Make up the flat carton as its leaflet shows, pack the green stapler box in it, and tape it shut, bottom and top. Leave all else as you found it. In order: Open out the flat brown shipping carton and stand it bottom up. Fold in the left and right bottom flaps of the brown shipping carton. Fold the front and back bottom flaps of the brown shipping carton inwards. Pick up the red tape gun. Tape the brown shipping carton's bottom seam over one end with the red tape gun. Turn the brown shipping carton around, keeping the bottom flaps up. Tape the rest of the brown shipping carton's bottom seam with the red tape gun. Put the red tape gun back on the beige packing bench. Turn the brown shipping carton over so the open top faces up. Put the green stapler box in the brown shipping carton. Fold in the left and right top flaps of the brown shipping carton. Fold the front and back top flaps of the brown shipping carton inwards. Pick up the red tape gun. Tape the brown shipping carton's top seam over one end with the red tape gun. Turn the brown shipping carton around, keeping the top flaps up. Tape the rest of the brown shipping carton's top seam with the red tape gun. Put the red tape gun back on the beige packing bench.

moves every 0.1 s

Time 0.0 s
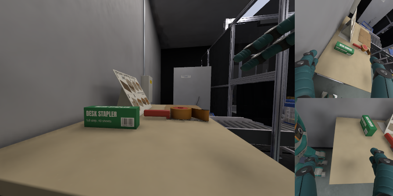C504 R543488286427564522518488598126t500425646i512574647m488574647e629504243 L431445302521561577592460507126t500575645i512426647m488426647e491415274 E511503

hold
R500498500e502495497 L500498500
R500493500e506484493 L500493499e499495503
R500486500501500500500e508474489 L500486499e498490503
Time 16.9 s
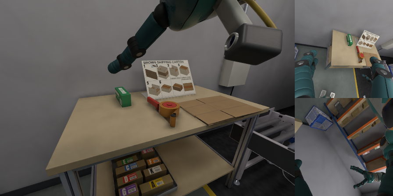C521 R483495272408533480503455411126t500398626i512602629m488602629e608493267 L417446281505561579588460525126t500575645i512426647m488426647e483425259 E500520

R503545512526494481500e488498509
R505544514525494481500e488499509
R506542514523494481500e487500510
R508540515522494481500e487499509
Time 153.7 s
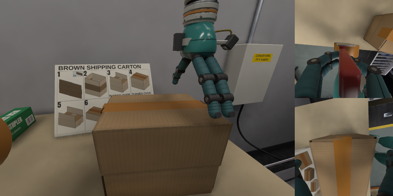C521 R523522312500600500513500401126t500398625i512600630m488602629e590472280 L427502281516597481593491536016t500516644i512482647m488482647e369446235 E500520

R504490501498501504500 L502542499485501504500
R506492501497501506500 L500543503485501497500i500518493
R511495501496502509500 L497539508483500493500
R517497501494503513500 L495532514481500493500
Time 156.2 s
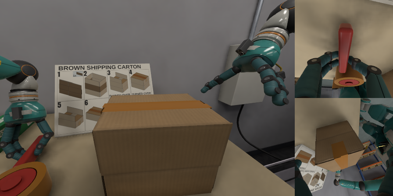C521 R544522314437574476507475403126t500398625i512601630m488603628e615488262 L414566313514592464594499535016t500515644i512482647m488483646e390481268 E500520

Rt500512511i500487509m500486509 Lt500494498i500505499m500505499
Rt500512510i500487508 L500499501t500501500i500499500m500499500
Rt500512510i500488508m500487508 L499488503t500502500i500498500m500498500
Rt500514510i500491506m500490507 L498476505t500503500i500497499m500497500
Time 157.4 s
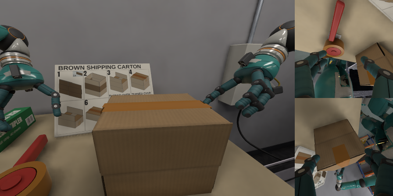C521 R546528314427563474508470405111t500431645i512558646m488560647e615493260 L425538315541582459574496567085t500552646i512449647m488450647e389471268 E500520

R501517501496501509500t500511500i500495500m500495500 L535499492486473487500
R500515501496502508500t500511500i500495500m500495500 L534502492487473487500
R499514501496502507500t500510500m500495500 L533504492487473487500
R500514501497502508500t500505500i500499500m500499500 L534505491487473487500
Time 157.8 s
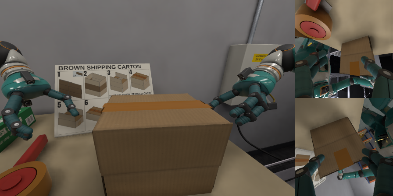C521 R546534315420553472510465407092t500443646i512552646m488553647e613499260 L441539312570564467542501591087t500552646i512448646m488449646e384477263 E500520

R499515501496501509500t500504501i500493500m500494500 L535506491487472487500e483510482
R497517501495501510500t500499500i500499500m500498500 L537509491487472487500
R494520501495502511500t500502500m500499500 L538514490487473487500
R494522501495502511500t500509500i500495500m500493500 L536517490487475488500
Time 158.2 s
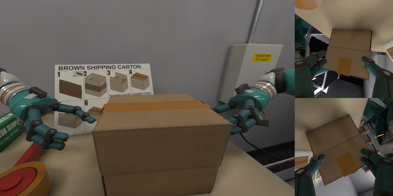C521 R544542315412538471513461409088t500445646i512550646m488551647e608507260 L457543308589544488505516599087t500552646i512448646m488449646e378483256 E500520

R496514501497501507500t500503500i500502500m500501500 L523511494492484493500
Rm500501500 L508504498498494497500
R500500500
hold
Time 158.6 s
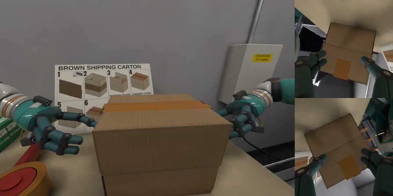C521 R543544316410533471515460410086t500448646i512551647m488551647e605510260 L461544308592540495496520598087t500552646i512448646m488449646e376486253 E500520

R498500500 L503501500
R492500501 L515501502500499500500
R486500501 L527500503
R486500501 L524500503
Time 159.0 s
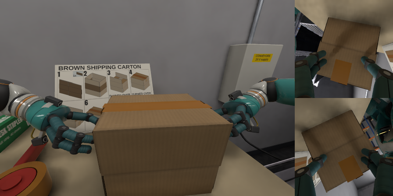C521 R539544316411534471514460410087t500448646i512551647m488552647e605510261 L468544309592540496495520598087t500553646i512448646m488449646e378487255 E500520

R489500500 L514500502
R490500499 L510500499
R489500498 L511500499t500499500
Rt500499500 L512500499
Rm500498501
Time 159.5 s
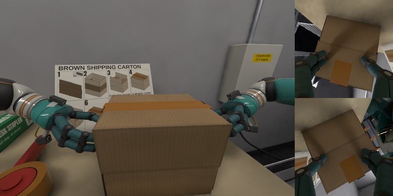C521 R539544316410534471513460410087t500448646i512551647m488553646e605510261 L469545310591540498494520598087t500552645i512448646m488447646e379487256 E500520

hold
Rt500498500 Lm500502501
R489499499m500497501 L511499498m500502502
R491494499501499501500 L509494497502502500500
R494488499504499501500m500497502 L506487497504502500500
R494484499507499501500 L506483498507502500500
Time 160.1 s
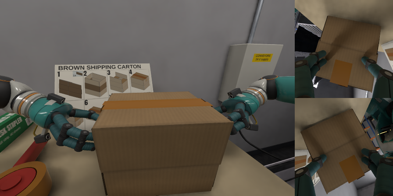C521 R539542316410534472514462409087t500447645i512551647m488552646e606509260 L469542309591541498494518598088t500553645i512448646m488448647e378486255 E500520

R494483498510500502500 L506483498511501500500m500501501
R494482498516500503500 L507481498517501500500
R494481498521500504500m500497501 L507480498521501499500
R494482498523500505500 L507481498524501499500
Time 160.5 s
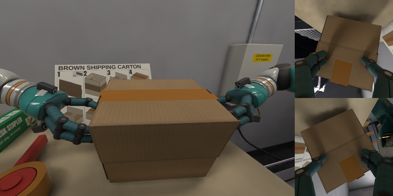C521 R539535316409537480515484403087t500447645i512551647m488552647e612508256 L469535309591541507494495600088t500553645i512448646m488448647e374482250 E500520

R493485498523500507500 L506485498524502498500
R493488499523500508500 L506487498524502497500
R493490499523499508500 L507490498525503497500t500498501e495512489
R493491499524499508500 L507491499525504496500m500501500
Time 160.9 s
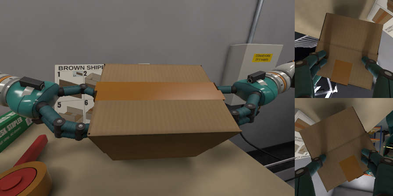C521 R539529316406533492514518403087t500447645i512551647m488551647e616511249 L469530309592534520495461592088t500554645i512448646m488449647e370485244 E500520

R493492499523498509500 L507492499524504496500
R492494499522497510500m500498500 L507495499524505496500
R492495499523496510500t500500501 L507496499524506496500t500497501
R492497499523495509500 L507498500524507496500
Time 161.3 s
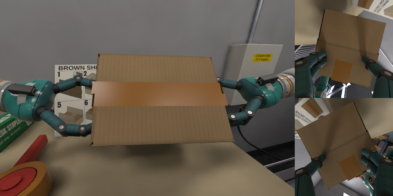C521 R539527317402521500511551415088t500446645i512551647m488551647e615517245 L469527310595521525496432573088t500554646i512448646m488449647e370496239 E500520

R492498499522495509500t500501501 L507498500523508496500
R492499499522494509500m500499500 L507499500523509497500t500496501
R492500500522492509500 L507501501523509497500
R492501500522492508500t500502500m500499500 L507502502523510498500
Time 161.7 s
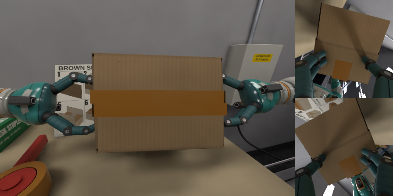C521 R539526317400508498507576436088t500446646i512551647m488551647e610523245 L469526310598507520497411546088t500553646i512448646m488449647e374508237 E500520

R492501501522492507500 L507502502523510499500m500500499
R492502501522491506500m500500501 L507502502523510500500t500496500
R492502501522490505500t500502501 L506503502523510501500
R493503501523490504500 L506504503522511503500e513503518
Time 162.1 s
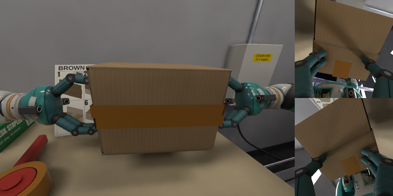C521 R539527318401500489504593464087t500447645i512552646m488552647e603525250 L469527311600500509499401515087t500553645i512448646m488449646e380516240 E500520

R493504501523490502500 L506505503522511505500m500500501
R493506501523490501500 L506506502522510506500
R493505501523489501500m500500499 L506506502523510506500i500501501
R493507501523490499500 L506508502522510507500
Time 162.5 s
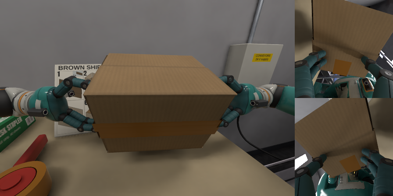C521 R539529319403501478501600497086t500448646i512552646m488551647e597522258 L469529312600504496503402482087t500553645i512448646m488448647e385516246 E500520

R493508501523490499500 L506509502522509508500
R493509500523491498500i500498501m500501500 L507509502523508508500t500497501i500502501
R493509501524492498500 L506510502523507509500
R493511501524493497500 L506512501523506509500i500502500
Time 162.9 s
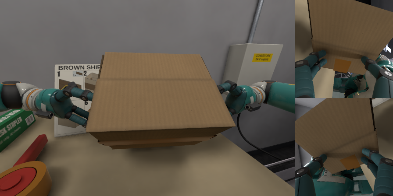C521 R539533319405510469500595530087t500448646i512553646m488551647e593518263 L468533313598516487507414450087t500553645i512448647m488449647e388515251 E500520

R493513500524493497500 L507513501523505509500
R493514500524494497500t500499500i500497501 L507514501523504508500
R492516500524495498500 L507515501523503508500t500496501
R492518499524496498500 L507518500523502508500
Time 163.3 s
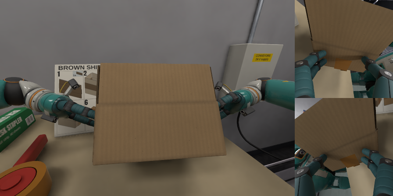C521 R539539320408523468499579561087t500449646i512553647m488552647e592517264 L468539313595530488511436424087t500553645i512448646m488449647e388515251 E500520

R492520499525497498500i500496501 L506520499524501507500
R493522499524498499500t500498500 L507523499524500506500e496505489
R493524498523498500500 L507524500522499505500
R492523498518499500500t500498500i500496500 L507522500518499504500
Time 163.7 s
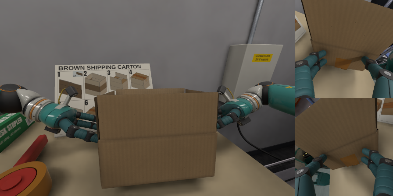C521 R539549320409535475498554584087t500449645i512553647m488552647e595521260 L468549313592540498513465407088t500554645i512449646m488449647e386518247 E500520

R492521498513499500500i500495500 L506521499513499502500t500495501
R492517498509499501500 L507517500509499501500
R493516498506499500500t500499500 L507515501506498501500
R493512498 L507510501
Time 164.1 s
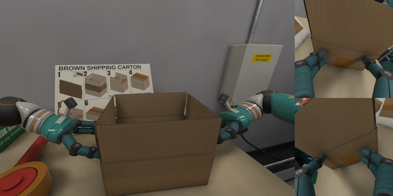C520 R539556320409537481498541591089t500445645i512550646m488552647e595524258 L468556313591541504513480403088t500555646i512450646m488449647e387522243 E500520

R493507498t500501501 L505506501t500493501
R497505498t500503501i500499502 L502504500i500500501
R502502499500499500500t500504501i500500502 L496502499501499501500t500493501i500499501
R511501500 L488501499
